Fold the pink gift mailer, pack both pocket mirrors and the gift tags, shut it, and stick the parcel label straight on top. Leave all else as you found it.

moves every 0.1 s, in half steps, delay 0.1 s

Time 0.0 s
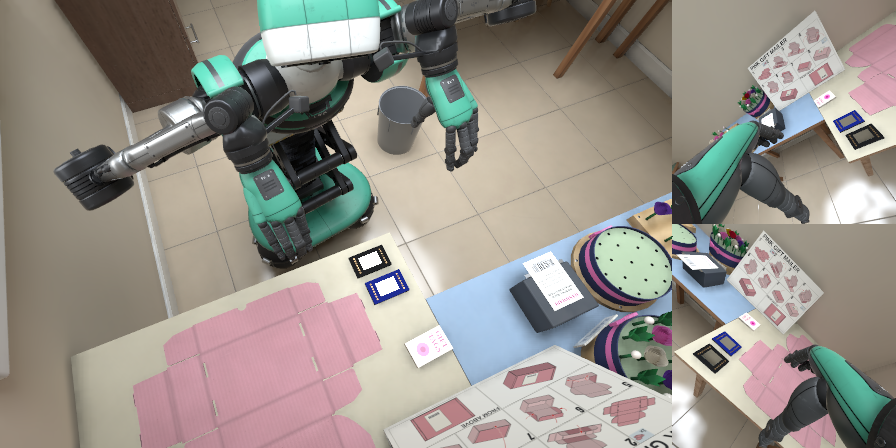C565 R480651318500600500552500415096t515488623i521606624m504606625r487607622l472604602e393645338 L549645358500600499446500584096t515512623i521394624m504394625r487393622l472396602e593624438

hold
R500494502 L500496502
R500484502e502494498 L497486503e502500492
R499472504498500500500e502484498 L497472503498500500500e501496488
R497462503e502472502 L497460503e500484490
R497456505e499462506 L499454504e497472495
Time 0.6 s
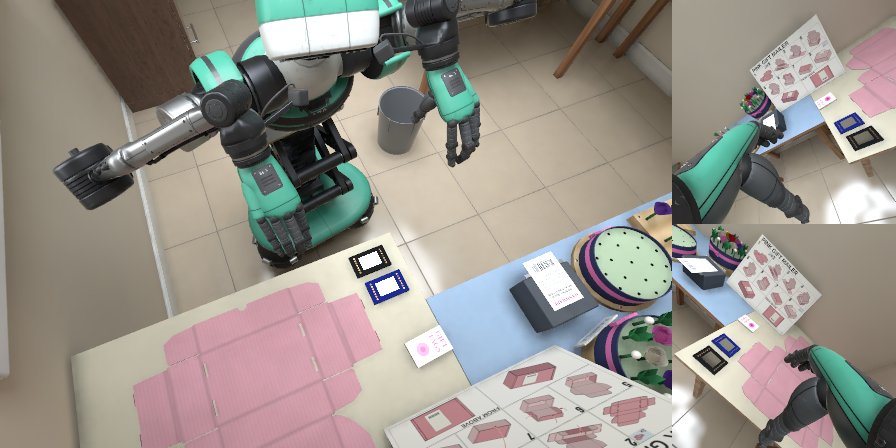C565 R480646319500600499552499415096t515488623i521606624m504606625r487607622l472604602e393641338 L549639359500600499446501584096t515512623i521394624m504394625r487393622l472396602e593623436

R497446503e500452508 L497446503e492462498
R500442502500500500500e505452505 L500442502e491464496
R500448500e503456505 L500448500e490466498
R500462498e500464508 L500462498e494470501
R500462500e498462508 L500462500498500498500e493468503
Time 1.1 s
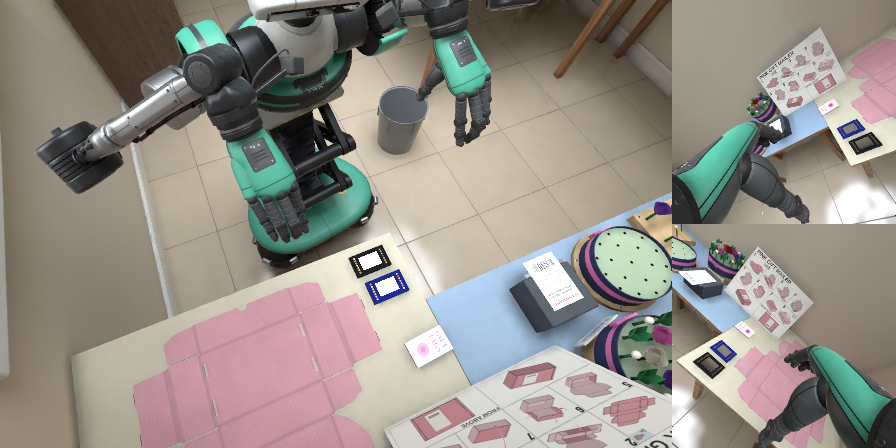C565 R479632319500600499552499415096t515488623i521606624m504606625r487607622l472604602e394630339 L549625359500600499446501584096t515512623i521394624m504394625r487393622l472396602e591614435

R502458500e498456510 L500458502e492462506
R500456502e498456510 L500458502500500500500e492462506
R500456500e498456510 L500456500e491462504
R500460500e498460510 L500462498e493466505
R502462500e498460510 L500462498e493466505
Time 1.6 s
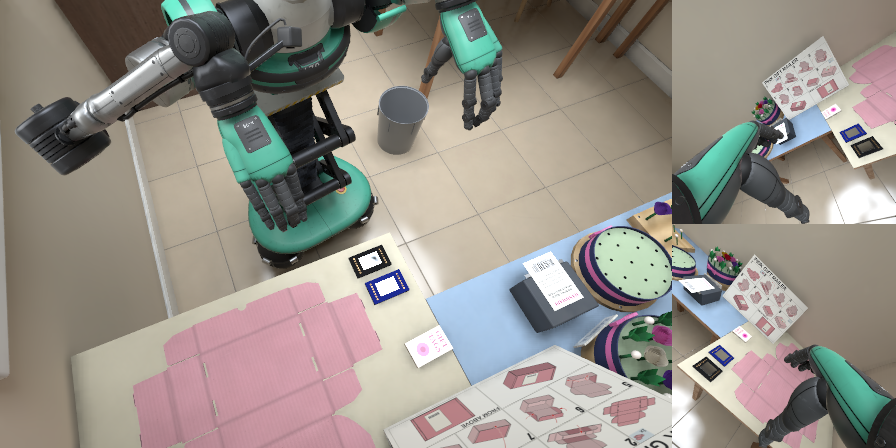C565 R479621319500600499552499415096t515488623i521606624m504606625r487607622l472604602e394618341 L549615359501600499446501584096t515512623i521394624m504394625r487393622l472396602e589604437

R502454500e500456508 L500454500e491462504
R500458500e498460508 L500458502e491466502
R500464500e499466506 L500464500e494472501
R500462498e498464508 L500464498e493468503
R500456498e500456508 L500456498e491462502
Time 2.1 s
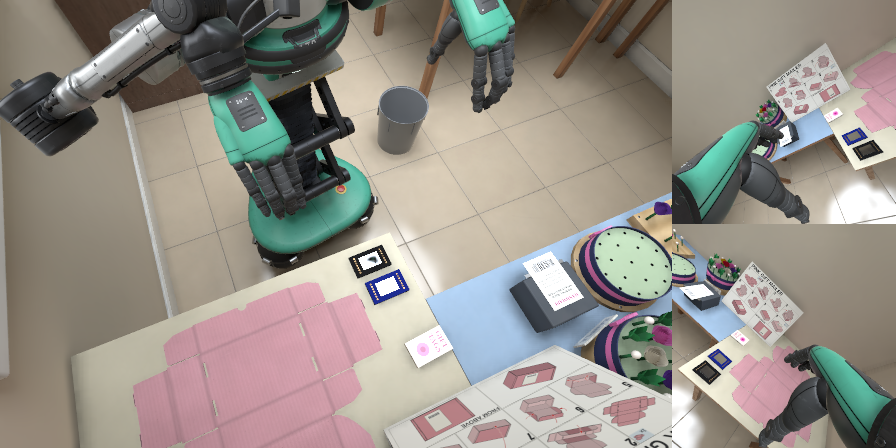C565 R479611319500600499552499414096t515488623i521606624m504606625r487607622l472604602e394608343 L549605359501600499446501584096t515512623i521394624m504394625r487393622l472396602e586595437

R500456500e498456508 L500456500e491462502
R500460500e500460508 L500460500e492468500
R500460500e501460506 L500460498e492470498
R502458498e503460505 L500458498e492470498
R502462498e503464503 L502462498502500500500e493474494
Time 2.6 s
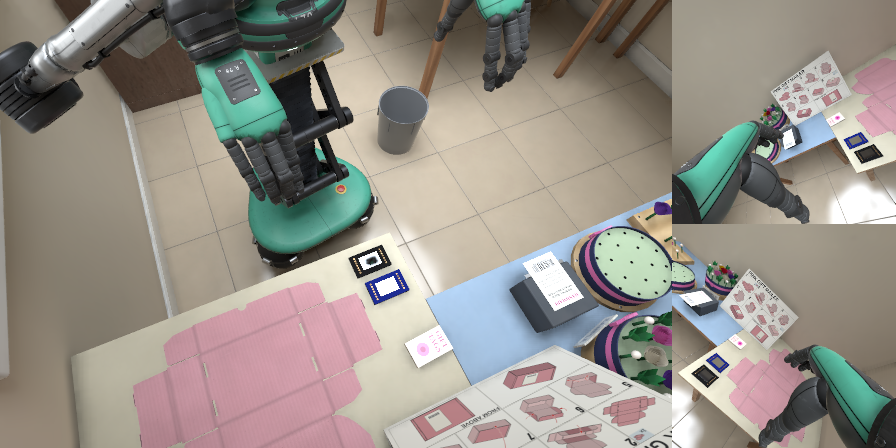C565 R480599318500600499552499415096t515488623i521606624m504606625r487607622l472604602e394597345 L549593359500600499446501584096t515512623i521394624m504394625r487393622l472396602e584587437

R500468498e503468505 L502468498e493480494
R500474498500500500500e499470506 L500476498e497482497
L500486500e497494497
L500496500e497508493
hold
